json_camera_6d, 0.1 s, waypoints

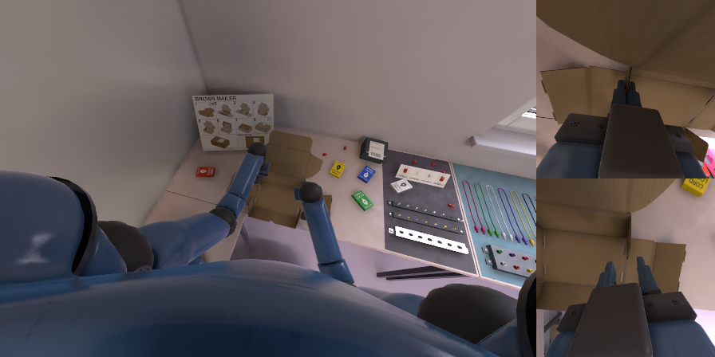R 160 68 840, 9 9 99, 99 -7 -8, 40. L -41 -5 946, 1 47 88, 96 23 -13, 6. Base. Camera 872, 0 -51 -86
{"right": {"position": [0.160, 0.068, 0.840], "rotation": [-0.061, -0.994, 0.093, 0.994, -0.069, -0.082], "gripper": 0.040}, "left": {"position": [-0.041, -0.005, 0.946], "rotation": [0.263, -0.851, 0.453, 0.965, 0.227, -0.134], "gripper": 0.006}, "base": [0.000, 0.000, 0.000]}

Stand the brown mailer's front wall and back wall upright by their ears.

{"right": {"position": [0.154, 0.087, 0.827], "rotation": [-0.384, -0.911, 0.147, 0.921, -0.390, -0.007], "gripper": 0.050}, "left": {"position": [-0.043, 0.002, 0.945], "rotation": [0.260, -0.907, 0.331, 0.965, 0.228, -0.133], "gripper": 0.000}, "base": [0.001, 0.000, 0.000]}
